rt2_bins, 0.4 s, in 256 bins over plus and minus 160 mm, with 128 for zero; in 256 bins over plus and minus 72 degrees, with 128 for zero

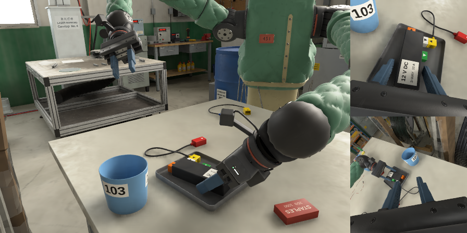R 884 -375 214, 71 45 -54, 31 -89 -33, 36. L 1020 -101 20, -22 -68 -70, -95 31 0, 64. Camera 1476 -4 328, -88 -34 -34, -35 94 -3

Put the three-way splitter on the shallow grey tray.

0 128 128 128 128 128 128 172 132 140 165 128 128 128 108
